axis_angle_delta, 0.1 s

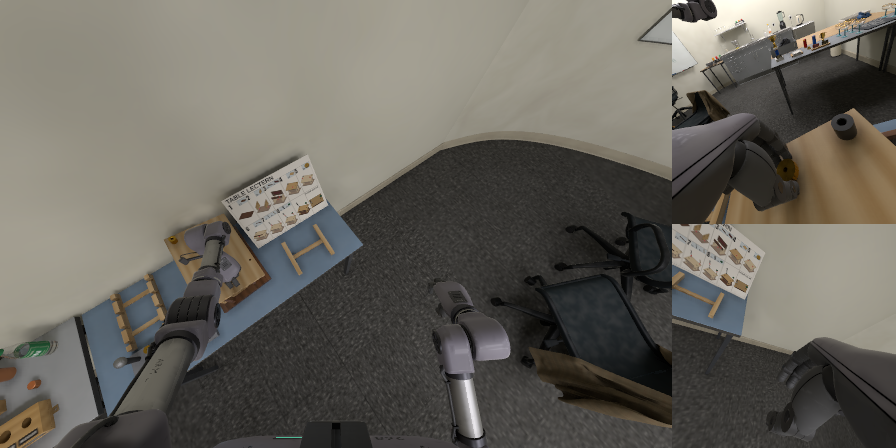R 272 -305 354, -6 -12 -99, 99 8 -7, 40, tips 15 19 124, 23 74 125, 5 74 125, -11 40 66, -27 38 59. L 357 418 186, -16 20 -97, 66 75 4, 24, tips 15 -26 125, 22 -67 126, 5 -65 125, -12 -42 56, -28 -40 51. Base. Head 0 67. Camera 218 0 1074, 39 0 -92, 0 -100 0

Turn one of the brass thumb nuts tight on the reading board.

right gripper: 4.0; thumb: 0.0 0.0 0.0; index: 0.0 0.0 0.0; middle: 0.0 0.0 0.0; ring: 0.0 0.0 0.0; little: 0.0 0.0 0.0
left position: -0.1 0.0 -0.1; rotation: 0.14 -0.14 0.98 5.1; gripper: 2.5; thumb: 0.1 0.0 0.0; index: 0.0 0.0 0.0; middle: 0.0 0.0 0.0; ring: 0.0 0.0 0.0; little: 0.0 0.1 0.0
base: 0.0 0.0 0.0
head: 0.1 0.0
